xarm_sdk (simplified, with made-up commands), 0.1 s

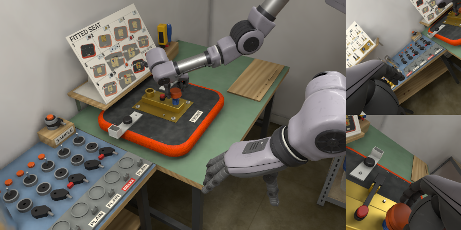R 444 -401 145, 0 0 -100, -82 -58 0, 60, tips 15 9 124, 24 84 125, 5 85 126, -11 40 65, -27 38 59. L 475 324 405, 6 6 -100, -74 67 0, 96, tips 15 12 123, 26 -105 124, 5 -106 125, -16 -106 122, -40 -102 103. Base. Camera 677 680 893, -16 -77 -62, -97 22 -3
right.set_servo_cartesian([443.6, -400.7, 145.4, 180.0, -0.1, -54.8])
right.set_gripper_position(534)
right.move_thumb(15.0, 9.1, 124.4)
right.move_index(23.9, 84.3, 125.4)
right.move_middle(5.0, 84.5, 125.8)
right.move_ring(-11.3, 40.3, 65.0)
right.move_little(-27.1, 37.9, 58.5)
left.set_servo_cartesian([475.1, 324.5, 404.6, -180.0, 5.0, -132.0])
left.set_gripper_position(850)
left.move_thumb(15.1, 12.0, 123.1)
left.move_index(25.9, -105.5, 124.4)
left.move_middle(5.0, -106.2, 125.3)
left.move_ring(-16.1, -106.3, 121.7)
left.move_little(-39.7, -102.1, 103.2)
base.move(0.0, 0.0, 0.0)

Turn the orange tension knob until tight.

right.set_servo_cartesian([443.6, -400.7, 144.4, 180.0, -0.1, -39.8])
right.set_gripper_position(535)
right.move_thumb(15.0, 9.2, 124.4)
right.move_index(24.3, 84.7, 125.4)
right.move_middle(5.0, 84.4, 125.8)
right.move_ring(-11.4, 40.4, 65.4)
right.move_little(-27.4, 37.8, 58.6)
left.set_servo_cartesian([474.8, 324.6, 404.6, -180.0, 5.0, -132.0])
left.move_thumb(15.0, 11.9, 123.1)
left.move_index(25.9, -105.4, 124.4)
left.move_little(-39.7, -102.0, 103.2)
base.move(0.3, 0.0, 0.0)
